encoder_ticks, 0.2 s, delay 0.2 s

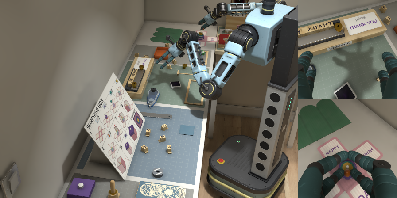R joints 53 61 -63 102 -143 60 -33, 610 -324 97, 67 -11 -73, -16 -99 0, 0, tips 19 -5 130, 19 8 131, -19 12 131, -19 -13 132. L joints 4 37 -2 137 24 -96 123, 471 291 152, 64 9 -77, 14 -99 0, 112, tips 19 66 131, 19 -66 131, -19 -66 131, -19 66 131. Torso joints 675. Base. Camera -641 1844 1208, 51 -64 -57, -79 -62 0
2651,2739,1333,3209,423,2733,1670,0,19,-5,130,19,8,131,-19,12,131,-19,-13,132,2093,2469,2030,3612,2318,952,3451,112,19,66,131,19,-66,131,-19,-66,131,-19,66,131,675,0,0,2048

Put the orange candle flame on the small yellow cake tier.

2660,2712,1332,3161,427,2720,1647,0,19,-4,130,19,4,129,-19,6,130,-19,-7,129,2093,2469,2030,3612,2318,952,3451,112,19,66,131,19,-66,131,-19,-66,131,-19,66,131,675,0,0,2048
